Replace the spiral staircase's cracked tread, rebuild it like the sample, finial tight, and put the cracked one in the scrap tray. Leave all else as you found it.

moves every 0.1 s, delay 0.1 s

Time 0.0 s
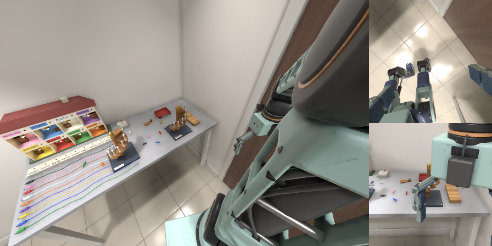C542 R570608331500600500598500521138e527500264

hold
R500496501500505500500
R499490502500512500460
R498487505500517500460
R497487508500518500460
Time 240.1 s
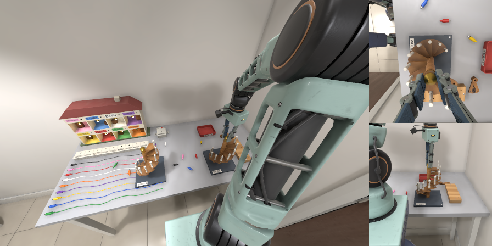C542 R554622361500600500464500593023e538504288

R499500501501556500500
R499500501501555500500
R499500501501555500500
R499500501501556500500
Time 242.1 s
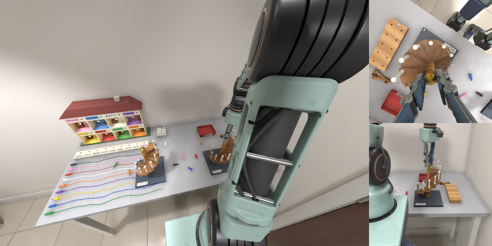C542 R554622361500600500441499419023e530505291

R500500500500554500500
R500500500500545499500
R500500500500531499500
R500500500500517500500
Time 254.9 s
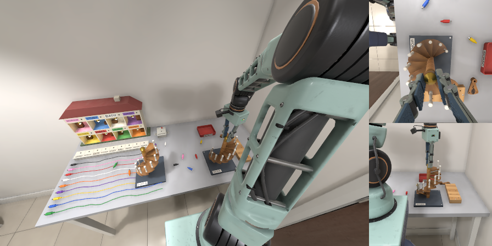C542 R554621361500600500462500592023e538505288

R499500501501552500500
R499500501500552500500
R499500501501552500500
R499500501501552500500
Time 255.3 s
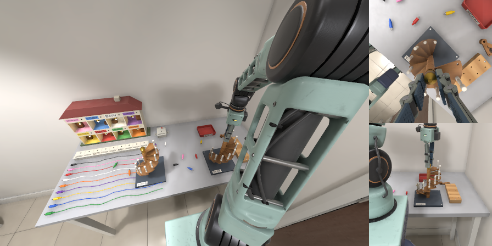C542 R554621361500600499539501592023e537504289

R499500501501553500500
R499500501501552500500
R500500501501552500500
R500500501501553499500
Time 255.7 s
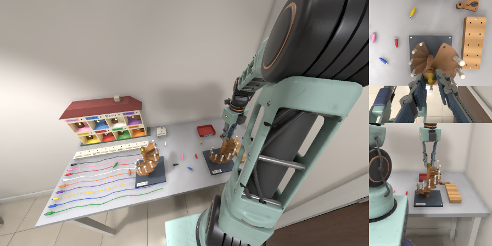C542 R554622360499600499592501538023e535504289

R500500502500552499500
R500500502500552500500
R500500501501552499500
R500500501501553499500
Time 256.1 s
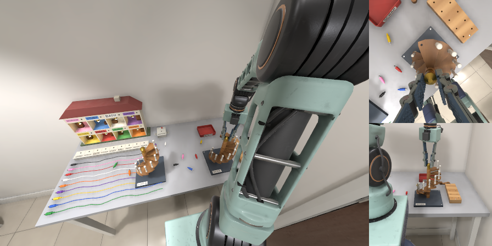C542 R554622361499600499593500462023e533504290

R500500501500553500500
R500500501500553500500
R501500501500553500500
R501500501500553499500
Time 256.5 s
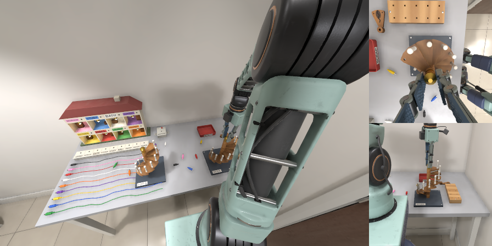C542 R554622361499600500538500408023e532504290

R501501501500553499500
R501501501500552500500
R500501501501552500500
R500501501501543500500
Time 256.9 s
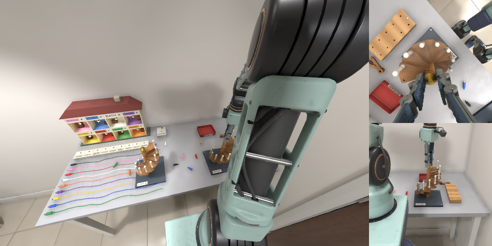C542 R554622361500600499463499407024e530505291

R500500501500531500500
R500500500500518500500
hold
hold
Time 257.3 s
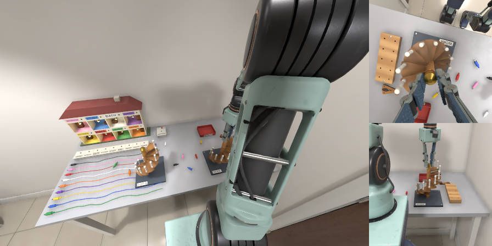C542 R554622361500600500425500434023e529505291

R501499500500501500515
hold
hold
hold
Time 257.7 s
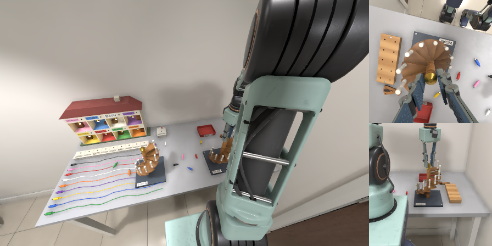C542 R554622361500600500424500435031e529505291

hold
hold
R499491500
R500481500500499500500
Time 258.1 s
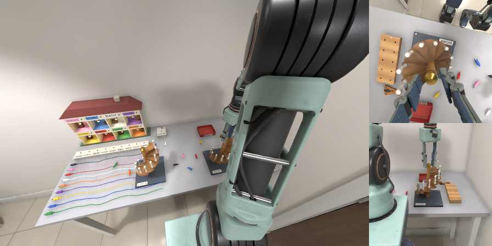C542 R554621361500600500424500435038e529505291

R501470501500495500500
R502465505500491500497
R504466515500488500500
R507474525499486500500
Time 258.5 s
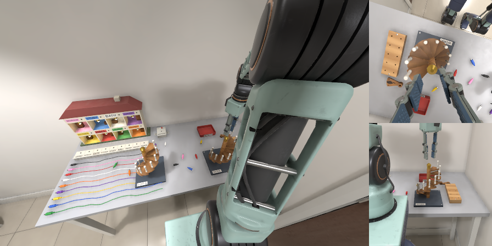C542 R555608363500600501430500428035e529503286

R510492537499484500500e508510531
R513510544500483500500
R514525545500483500500
R512533542500482500500
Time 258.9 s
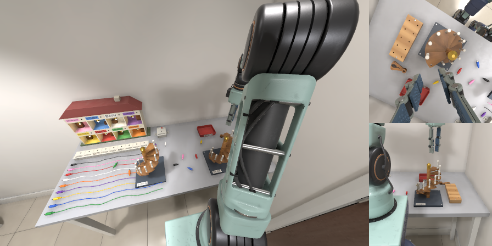C542 R559606379500600500449499414035e531507298

R511538539501481500500
R511541537501481500500
R510544535501482500500
R509546532501482500500
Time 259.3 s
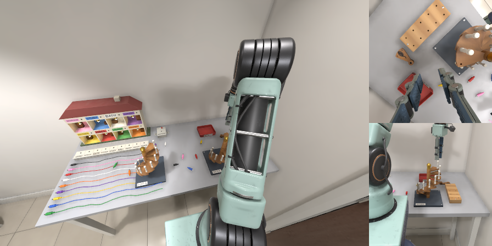C542 R564623395500600499475499403035e536518317

R509547528502482500500
R508549526502482500500
R507550523501482500500
R505552520501481500500
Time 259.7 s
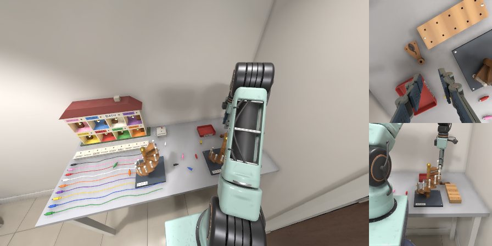C542 R567643407499600499502499400035e542533331

R504550515501483500500
R503545510501485499500
R502536506501488499500
R500524503501492500500
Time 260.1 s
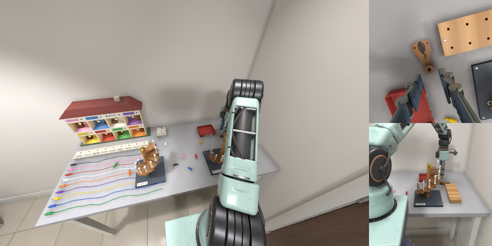C542 R569663413500600499526499403035e547548340

R500512501501496500500
hold
hold
hold
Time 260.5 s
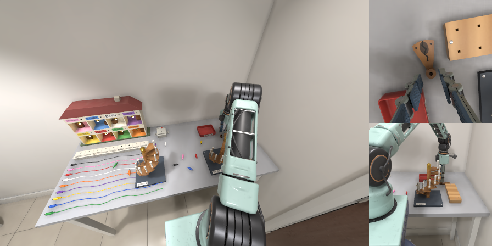C542 R569668413500600500531500405035e548551342

R501505499
R501511499
R501514499
R500512500
